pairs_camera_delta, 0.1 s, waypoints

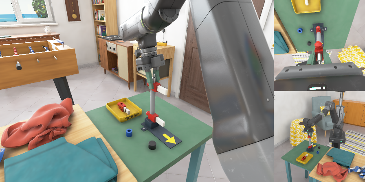R 72 -23 675, 18 96 20, 81 -26 52, 23. Base. Camera 493, -1 -90 -44

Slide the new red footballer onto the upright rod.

position x=+1 y=+0 z=+0 rotation rx=+0.1 ry=+0.0 rz=+0.0 grip=+21 | base forward=+0 left=+0 turn_left=+0.0
